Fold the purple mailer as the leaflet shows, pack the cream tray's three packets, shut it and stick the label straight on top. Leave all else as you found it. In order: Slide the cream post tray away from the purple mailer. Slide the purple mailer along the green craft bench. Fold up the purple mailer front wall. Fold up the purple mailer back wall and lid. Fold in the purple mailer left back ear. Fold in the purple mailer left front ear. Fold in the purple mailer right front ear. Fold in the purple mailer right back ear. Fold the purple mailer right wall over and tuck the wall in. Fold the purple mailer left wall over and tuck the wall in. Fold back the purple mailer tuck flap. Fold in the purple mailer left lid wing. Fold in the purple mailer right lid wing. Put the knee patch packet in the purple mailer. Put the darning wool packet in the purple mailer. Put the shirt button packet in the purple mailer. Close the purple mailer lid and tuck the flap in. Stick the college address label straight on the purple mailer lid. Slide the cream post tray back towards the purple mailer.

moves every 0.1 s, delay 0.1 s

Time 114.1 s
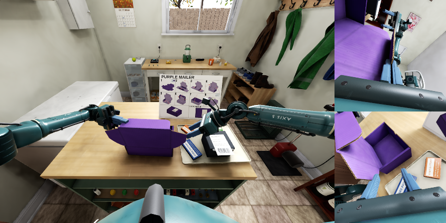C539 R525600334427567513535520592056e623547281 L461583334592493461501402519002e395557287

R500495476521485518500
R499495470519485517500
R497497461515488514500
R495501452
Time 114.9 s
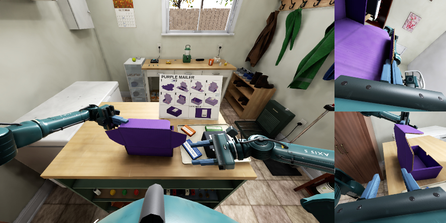C539 R524598307406534509507491599056e632553260 L461583334592493461501402519002e395558287

hold
hold
R484498502
R472497506
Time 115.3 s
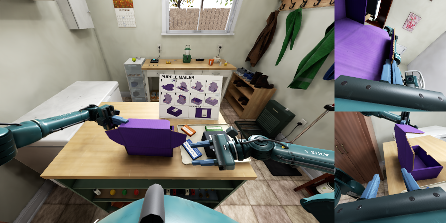C539 R524598307406534509506491599056e632553260 L460583333592493461501402519002e395558287

R477496516
R491497527
R496497532e491503520 L500503500500500500500
R494497531
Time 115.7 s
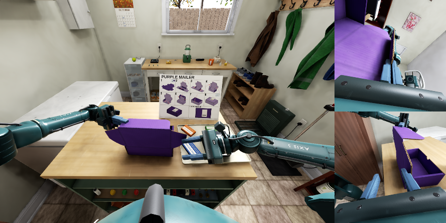C539 R516597313406534509506491599056e628557269 L461583333592493461501402519002e395558287

R486497528
R479497524
R473498516
R469499508
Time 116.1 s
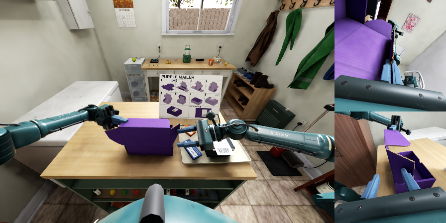C539 R511596324406534508506491599055e623559279 L460582334592493462500402519002e395557287

R468500500
R470501493
R481501493
R493501497
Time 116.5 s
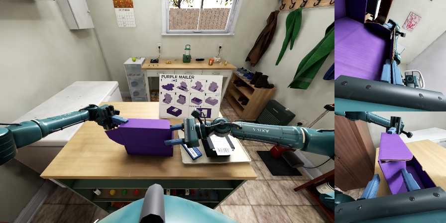C539 R498595325406534509506491599056e615559288 L460582333592493461501402519002e395557287

hold
hold
R499500500500500500460
R499500499500500500460
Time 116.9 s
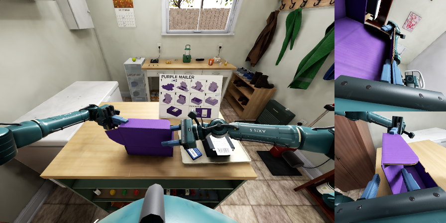C539 R497596325406534509506491599056e615559290 L460582333592493461501402519002e395557287

R499501498499500500460
R500501498499500500460
R500500498500499500466
R500500498
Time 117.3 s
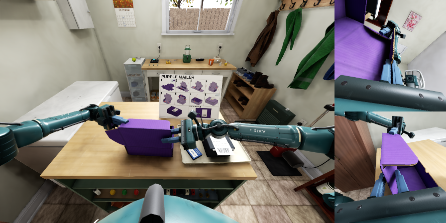C539 R497596324406534509507492599021e615559290 L461582333591493460501402519002e396557287

R500500499500500500500
hold
hold
R500502499 L499500501504499499540
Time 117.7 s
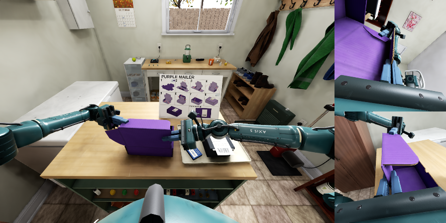C539 R497596324406534510507492599007e615559290 L461582333591493460501402519002e396557287

R500503499 L497497501508499499540
L484497501508499499540
L471498502508499500540
L466502501512500499500
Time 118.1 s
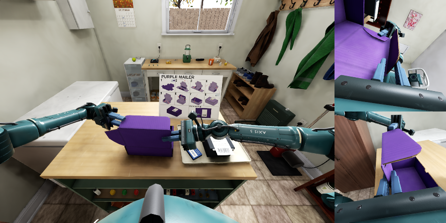C539 R496596324406533510507491599007e615559289 L457581333592496460500400510028e394557287

L468504500518500499500e495495498
L474507498526500499500
L478508497532500498500
L480510496535500498500
